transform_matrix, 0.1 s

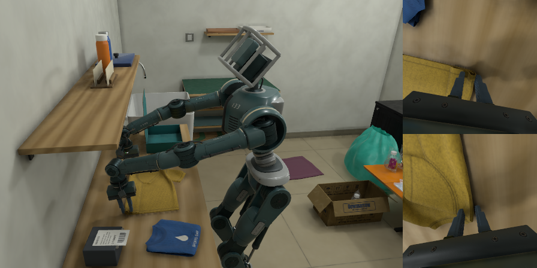R 607 -166 26, -12 1 -99, 99 0 -12, 24. L 605 171 25, -13 0 -99, 99 -1 -13, 23. Base. Camera 438 1266 866, -13 -90 -42, -99 14 0
right matrix: 0.004 0.993 -0.116 0.607 1.000 -0.003 0.009 -0.166 0.008 -0.116 -0.993 0.026; gripper: 0.024
left matrix: 0.010 0.991 -0.132 0.605 1.000 -0.009 0.003 0.171 0.002 -0.132 -0.991 0.025; gripper: 0.023
base: 0.000 0.000 0.000

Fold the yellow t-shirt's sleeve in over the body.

right matrix: 0.004 0.995 -0.099 0.610 1.000 -0.003 0.009 -0.167 0.008 -0.099 -0.995 0.027
left matrix: 0.009 0.993 -0.114 0.606 1.000 -0.009 0.004 0.172 0.003 -0.114 -0.994 0.026
